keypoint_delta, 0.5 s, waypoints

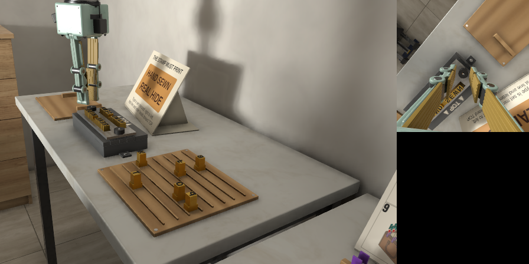R -295 281 971, 0 100 -1, 34 1 94, 33. Camera 369, 2 36 93, 100 -6 0

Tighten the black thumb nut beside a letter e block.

R499520501510500532487499470
